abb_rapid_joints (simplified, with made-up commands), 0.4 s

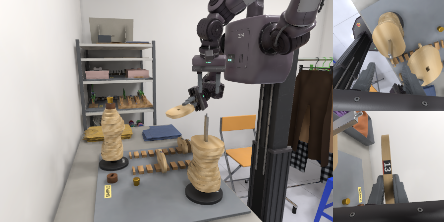R joints -10 42 -63 136 36 -21 -69, 372 6 375, 82 52 -24, 34 -11 93, 15. L joints -25 137 35 131 -48 40 -132, 349 162 468, -13 -20 -97, 84 -55 0, 49. Torso joints 931. Base. Camera 736 898 580, -28 -93 -23, -96 29 0
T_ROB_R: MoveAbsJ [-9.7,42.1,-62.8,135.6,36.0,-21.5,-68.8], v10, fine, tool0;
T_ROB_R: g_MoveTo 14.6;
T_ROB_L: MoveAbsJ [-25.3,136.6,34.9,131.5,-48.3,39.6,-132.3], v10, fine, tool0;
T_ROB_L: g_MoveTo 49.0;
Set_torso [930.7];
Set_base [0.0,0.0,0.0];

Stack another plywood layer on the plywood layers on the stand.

T_ROB_R: MoveAbsJ [-14.9,27.4,-74.2,129.4,47.8,-4.6,-95.1], v200, fine, tool0;
T_ROB_R: g_MoveTo 0.3;
T_ROB_L: MoveAbsJ [-25.2,136.5,34.9,131.5,-48.3,39.7,-132.3], v10, fine, tool0;
Set_base [-0.1,0.0,0.0];
